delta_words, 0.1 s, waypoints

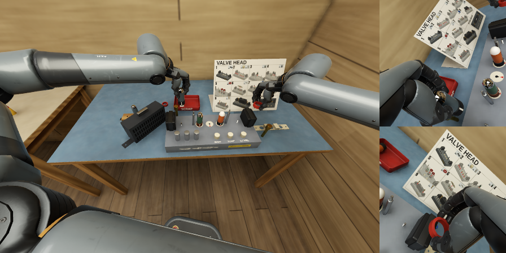R 309 357 449, 1 100 0, -6 0 100, 33, tips 16 21 123, 26 71 125, 6 70 125, -14 43 56. L -39 328 483, -1 100 2, -60 1 -80, 21, tips 17 -29 123, 25 -66 124, 6 -66 125, -14 -42 56. Camera 1357, 0 75 66, 100 0 0

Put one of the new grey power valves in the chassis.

R right 0 tipaway 0 close 14t501518496i499491498m500491496r500500500 L right 76 down 1 near 14 tipright 1 close 15t501482495i499507498m500509497r500500500
